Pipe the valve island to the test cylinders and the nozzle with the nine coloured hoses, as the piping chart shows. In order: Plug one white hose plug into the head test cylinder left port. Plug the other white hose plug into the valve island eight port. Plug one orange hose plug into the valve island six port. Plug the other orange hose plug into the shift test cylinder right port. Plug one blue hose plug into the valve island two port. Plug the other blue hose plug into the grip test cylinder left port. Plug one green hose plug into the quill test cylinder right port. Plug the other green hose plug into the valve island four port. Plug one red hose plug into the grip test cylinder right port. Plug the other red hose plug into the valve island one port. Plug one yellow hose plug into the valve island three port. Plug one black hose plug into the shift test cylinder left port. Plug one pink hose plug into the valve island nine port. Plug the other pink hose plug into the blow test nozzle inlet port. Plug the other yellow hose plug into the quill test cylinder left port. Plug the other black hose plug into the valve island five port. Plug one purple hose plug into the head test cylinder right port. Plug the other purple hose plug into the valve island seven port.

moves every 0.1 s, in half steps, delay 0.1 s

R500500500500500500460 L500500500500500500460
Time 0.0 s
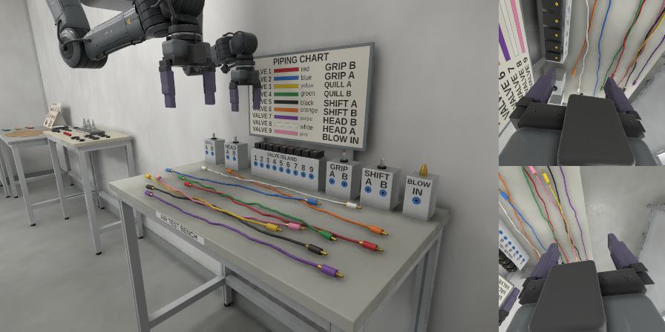C515 R467508419500600500428500430094e389472463 L497519513500600500428500430094e442474584

R496502493500502500460 L497500497500494500460
R488504481498506500460 L492502492500482498460
R480506464496512499460 L483502484501470496500
R472508452496518499460 L477502476501460494460
R463510440496522499463 L476502472501452494460
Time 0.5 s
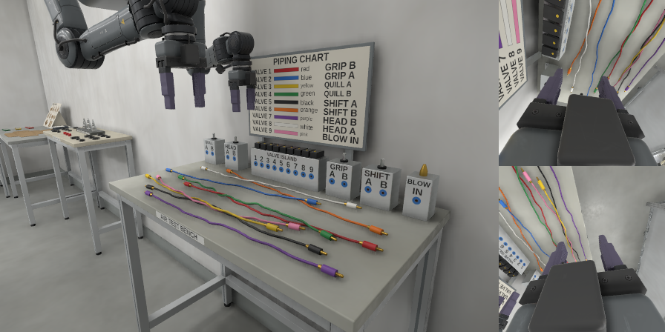C515 R463509414500600498424499435056e388472461 L494520511502600501441502419063e445474586

R456510426494526499500 L474504471501448494471
R452512419494528499500 L472504471501448494500
R450512416494528499500 L472502473502448492500
R450512416492528498500 L471502475502448492500
R450514416492530500500 L472504473501448494500
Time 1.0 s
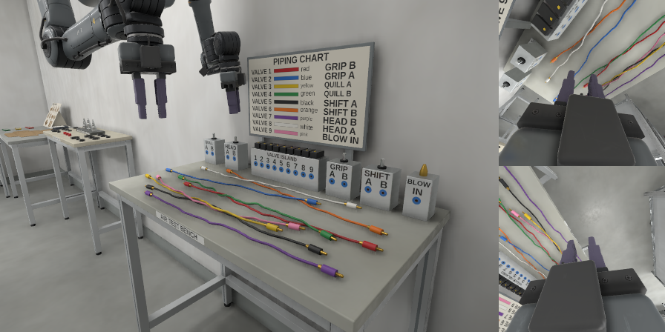C515 R451513393501600493410498457026e383472455 L486520503508600506487507401027e461473587

R450512418492530498500 L472504473501448494500
R450512416492530498500 L472502473501448494500
R450514418492528498500 L472502473501448494500
R448512416492528498500 L470504470501448494500
R448512416494530501500 L470502472501448494500
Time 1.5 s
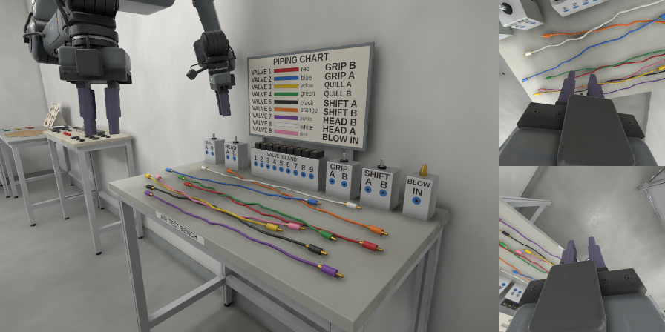C515 R437517369499599486401497484026e379470447 L479521496510599512537507407027e473473578

R450512418494530501500 L470502472501448494500
R450512418492528498500 L472502473501448494500
R450512418492528498500 L472504473501448494500
R450512418492528498500 L470504472501448494500
R450512418492528498500 L470502472502448492500
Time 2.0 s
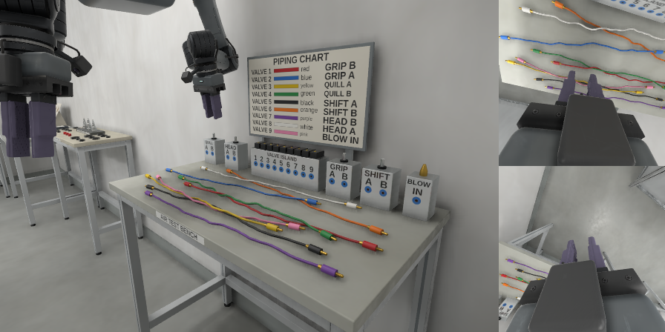C515 R423520346495598481401498513026e379465436 L470522488509598518577505437027e476473566

R456512428494526499500 L469502474504448493500
R464508442494522499500 L472502473501450494500e473506467
R473506457494516501500 L476502478501460496500e463508483
R479506468496510501500 L480504487501470496500e472506489
R489502479498506500500 L492502492500482498500e485504492
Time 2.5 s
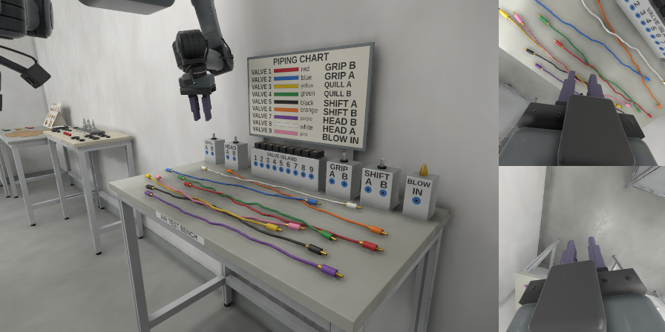C515 R412523330492597478405500533026e381457424 L463523481505597524597501476027e471474555

Le495502497
hold
L500500500
hold
hold
hold
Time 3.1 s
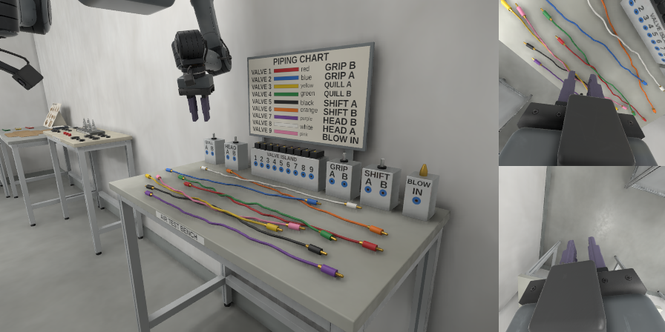C515 R411523328492597477406500534026e381455422 L462523480504597524598500481027e470475554

hold
B500500501
B500499506
B501499514
B501498525
B502497535
B502496543
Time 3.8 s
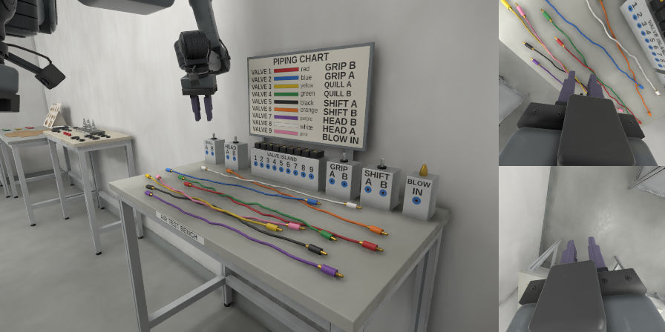C515 R422523328493597477404500529026e386455421 L464523483503597524599500487027e468475557

B503495551
B503494558
B503494564
B504494569
B504494574
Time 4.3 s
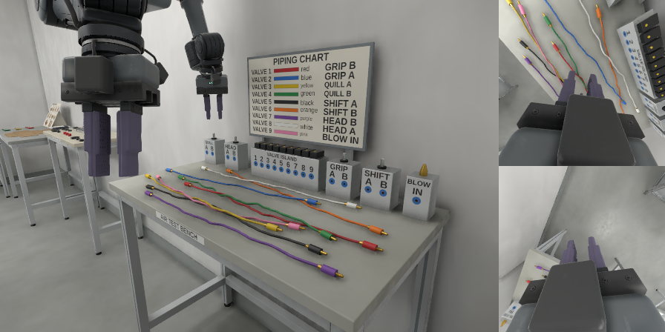C515 R464523334498597476400500507026e407455417 L471523495498597524600500508027e460475567

B504493577
B504493578
L498500500 B504493578
B504493578
B504493576
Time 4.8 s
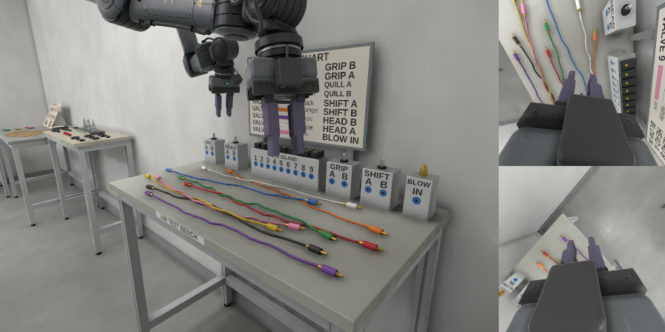C515 R517523358505597476403500478026e438455420 L477523513491597522593500538027e444475579

B504493572
B504494567
B503495562
B503495555
B502496547
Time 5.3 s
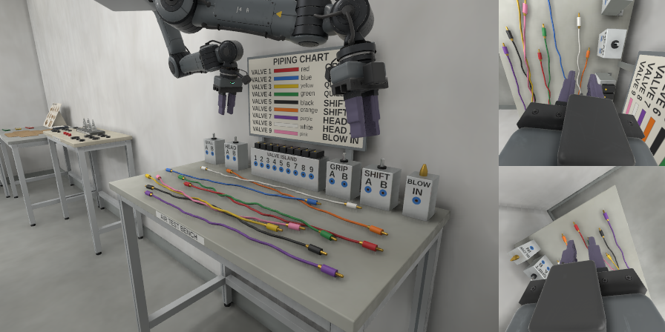C515 R557523391511597479412500453026e464455430 L477523530485597519580500560027e428475585

B502496539
B502497530
B501498520
B500499511
hold
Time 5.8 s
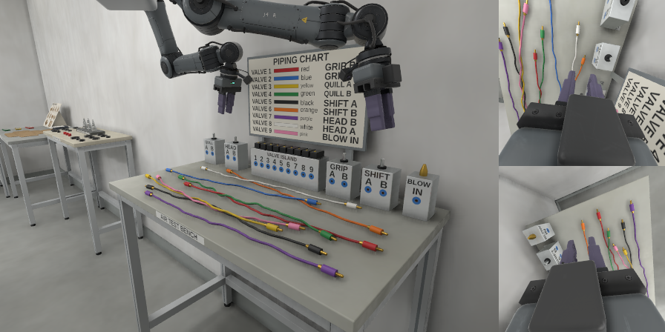C515 R571523409514597480418500443026e476455438 L475523538483597517572500570027e419475586

hold
hold
hold
hold
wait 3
R497500520500496500516 L486500509
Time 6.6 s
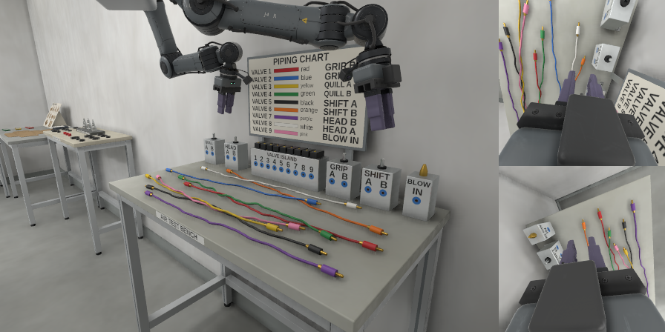C515 R571523409514597480418500442026e477455438 L475523538483597517572500570027e419475586

R494500544500490500500 L467500519500502500500
R490504578500484500500 L443504534500504500500
R488504600500480500500 L426504542500506500500
R486504610500478500500 L419502548500506500500
R486504603500480500500 L424502544500506500500
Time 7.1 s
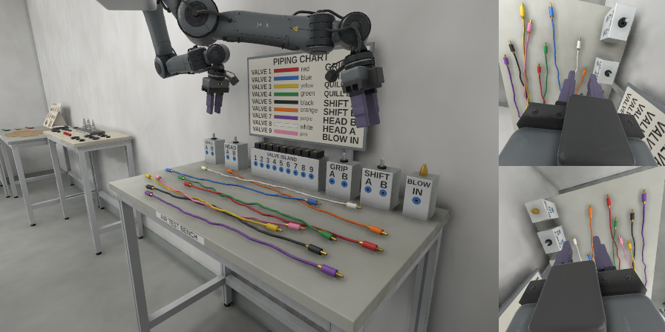C515 R569523428517597482427500432042e471460443 L461524546484597518574500567027e410474596

R490502578500484500500 L443502532
R496500550500490500500 L464502520
R499500522 L486500509
R501500506502498500500 L495500503
hold
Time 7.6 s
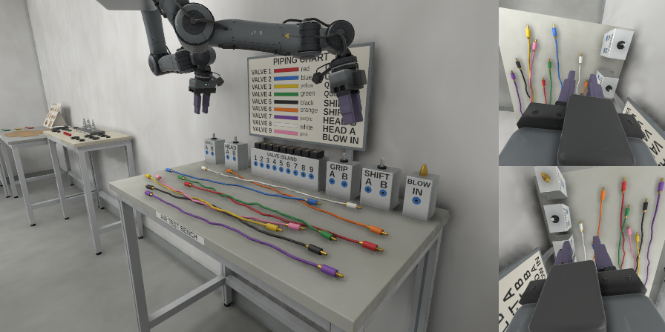C515 R567524443518597484434500425042e467464449 L450524552484597518575500566027e400471607

hold
hold
R500506500e500506498 L500506500500502500500e497508497
R500516500e500516498 L500516500e497518497
R498528500e500528500 L500528500e500530498
R500538500e500536500 L500538500e502538499
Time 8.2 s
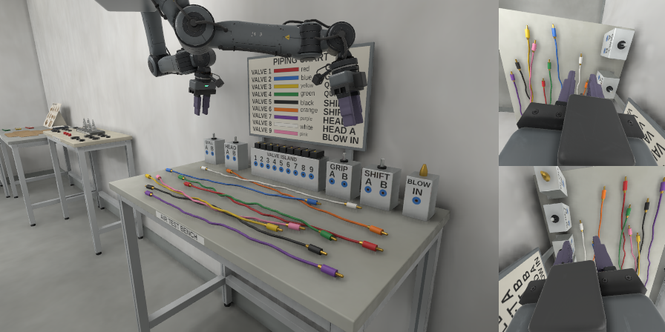C515 R567526443518597484434500424042e467465449 L450526552484597518576500565027e399473607

R500548500e500540500 L500546500e499542498
R500548498e502540500 L500550500e499542496
R500546500e501540502 L500546500e499542496
R500542500e500540500 L500542500e500542498
R500540500e500540500 L500540500e500542498
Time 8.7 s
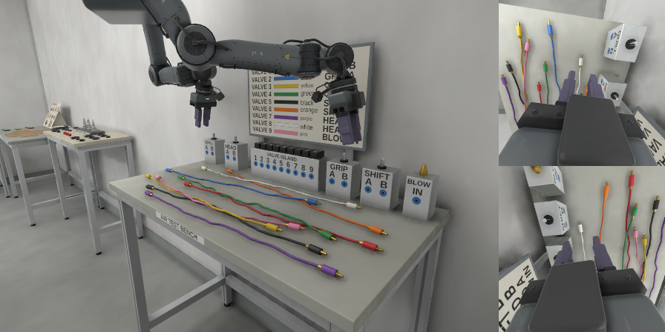C515 R567538443518597484434500424042e467476449 L450538552484597518576500565027e399484606

R500540500e500540500 L500540500e500540498
R500538500e500540500 L500538500e502540500
R500540500e500540500 L500540500e502540500
R500540500e500540500 L500540500e500540500
R500540500e500540500 L500540500e500540498
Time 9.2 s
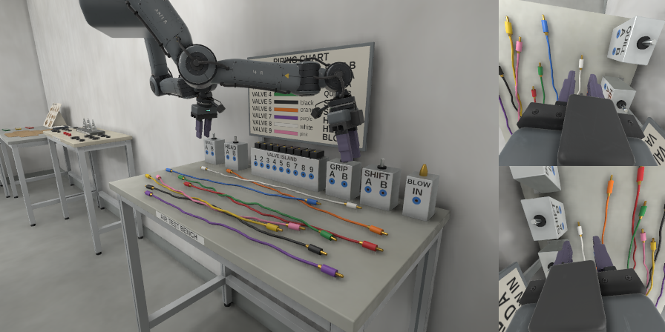C515 R567549443518597484434500424042e467487449 L450549552484597518576500565027e399495606

R500538500e500540500 L500538500e500540500
R500538500e500540498 L500536500e500540500
R500538500e500540498 L500538500e500540500
R500540500e500540500 L500540500e500540500
R500540500e500540500 L498542500e500540500
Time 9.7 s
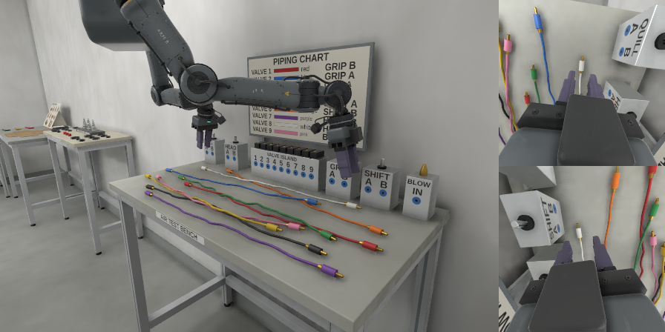C515 R567560443518597484434500424042e467498449 L450560552484597518576500565027e399506606

R500536500e500540500 L500536500e502540500
R500528500e499540498 L500528500e505538503
R500516500e499528498 L500516500e505526503
Le502510500
hold
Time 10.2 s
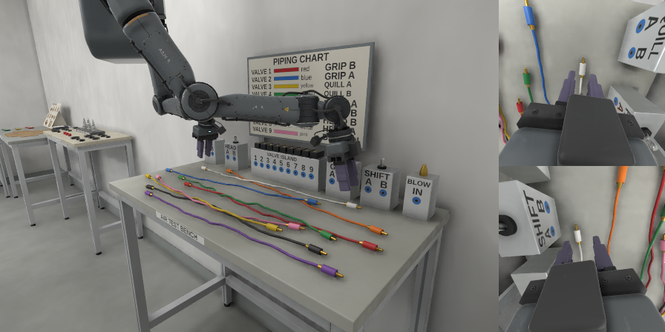C515 R567569443518597484434500424042e467509449 L450569552484597518576500565027e400516607

hold
hold
hold
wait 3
R500520502500502500500 L501518502502494500500
R497540503500504500500 L501536504502490500500
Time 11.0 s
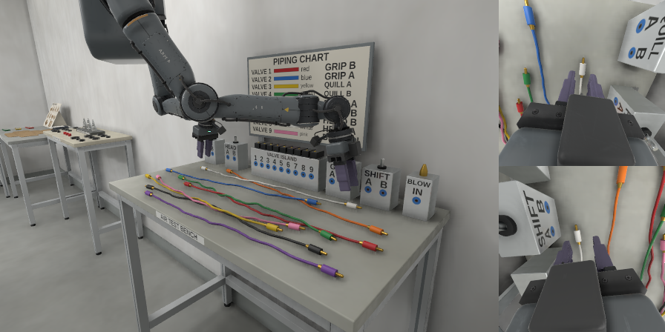C515 R567569443518597484434500425042e467509449 L450569552484597518576500565027e400516607

R497550503498504500500 L499548504500488500500
R500552500498504500500 L499552504500490500500
R503546497 L500546502
R507534498 L500536500
R504518499 L502520500
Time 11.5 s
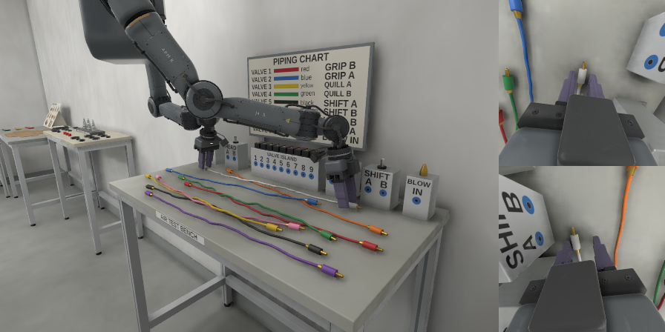C515 R567582443518597483432500427042e470507451 L450582553482597518570500571027e396518601

R500506500 L502506500
hold
hold
R500502500500500500460 L500502500500498500473
R500502500500500502460
R500502500500500502460
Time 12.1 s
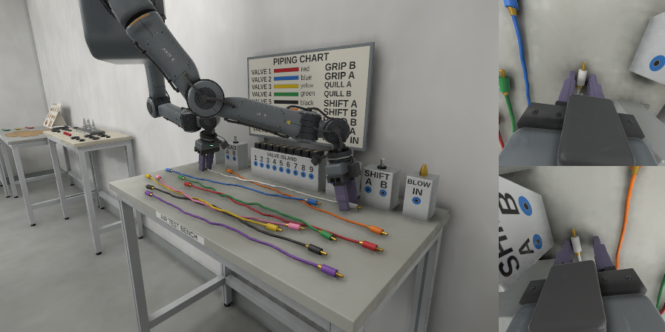C515 R568583443518597483432500427042e471506451 L450583553482597517570500572027e395518600

R498502500500500500464
hold
R497502497
hold
hold
R495488495 L500482498499500498500
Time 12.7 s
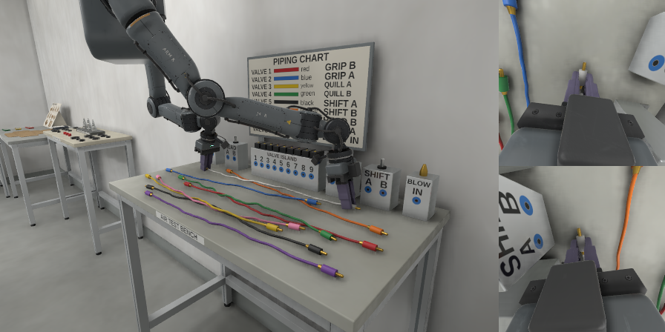C515 R568583443518597483432500427014e471506451 L451583553482597517570500572014e395518600

R492472492500496500500 L502458499493500494500
R493458494500480500500 L507434498483500484500
R492452498500466500500 L507422496477502476500
R485450503500458500500 L510436492482514479500
R479448509500456500500 L516460492493530488500
